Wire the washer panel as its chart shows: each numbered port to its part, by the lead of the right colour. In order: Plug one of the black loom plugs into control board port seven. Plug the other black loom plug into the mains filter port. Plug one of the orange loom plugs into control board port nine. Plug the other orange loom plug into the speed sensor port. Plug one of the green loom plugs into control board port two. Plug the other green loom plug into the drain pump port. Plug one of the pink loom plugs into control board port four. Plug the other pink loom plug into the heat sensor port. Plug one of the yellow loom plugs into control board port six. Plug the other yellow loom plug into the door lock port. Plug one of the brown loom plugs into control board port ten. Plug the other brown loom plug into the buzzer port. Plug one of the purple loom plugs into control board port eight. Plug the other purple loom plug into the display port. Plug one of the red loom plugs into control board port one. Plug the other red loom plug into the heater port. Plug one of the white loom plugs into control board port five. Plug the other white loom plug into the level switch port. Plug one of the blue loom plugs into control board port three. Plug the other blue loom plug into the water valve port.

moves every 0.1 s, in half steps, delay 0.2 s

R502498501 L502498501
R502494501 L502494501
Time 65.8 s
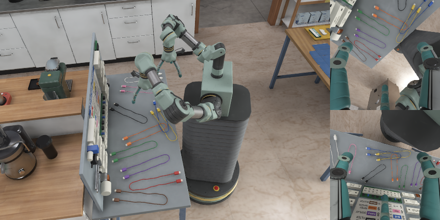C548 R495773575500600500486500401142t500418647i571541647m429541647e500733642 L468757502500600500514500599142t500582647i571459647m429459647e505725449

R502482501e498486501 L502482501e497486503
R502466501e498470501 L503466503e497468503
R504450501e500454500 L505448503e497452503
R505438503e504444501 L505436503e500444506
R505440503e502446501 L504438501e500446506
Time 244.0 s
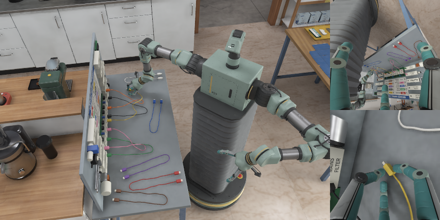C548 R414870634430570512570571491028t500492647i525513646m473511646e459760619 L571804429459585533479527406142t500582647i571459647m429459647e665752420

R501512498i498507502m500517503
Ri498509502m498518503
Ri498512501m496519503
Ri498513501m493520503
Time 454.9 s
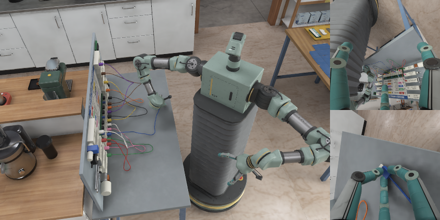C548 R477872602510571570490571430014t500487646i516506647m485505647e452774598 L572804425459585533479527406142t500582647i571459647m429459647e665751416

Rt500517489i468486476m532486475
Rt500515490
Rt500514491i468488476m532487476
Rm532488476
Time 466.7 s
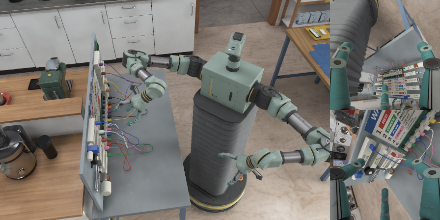C548 R442769483426566487565576511096t500444647i549528647m452528647e446727549 L572804425459585533479527406142t500582647i571459647m429459647e666751417

R569504515
R538502509501500496500
R514500506
hold
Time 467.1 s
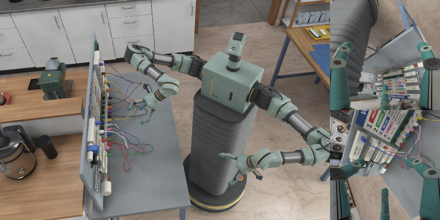C548 R456769486427568488567574511096t500444647i549528647m452528647e451717543 L572804425459585533479527406142t500582647i571459647m429459647e666751417

hold
hold
hold
hold
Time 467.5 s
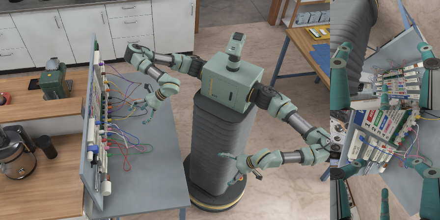C548 R456770486428569488568573511096t500444647i549528647m452528647e451717543 L572804425459585533479527406142t500582647i571459647m429459647e666751417

hold
hold
hold
hold
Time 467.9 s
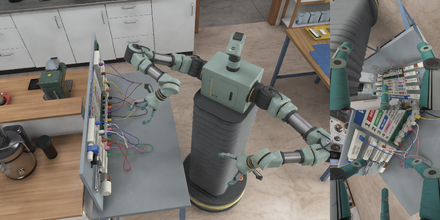C548 R456770486428569488568573511096t500444647i549528647m452528647e451717543 L572804425459585533479527406142t500582647i571459647m429459647e666751417

hold
hold
hold
hold
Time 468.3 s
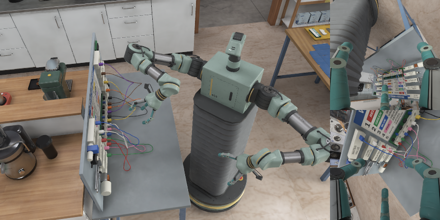C548 R456770486428569488568573511096t500444647i549528647m452528647e451717543 L572804425459585533479527406142t500582647i571459647m429459647e666751417

done
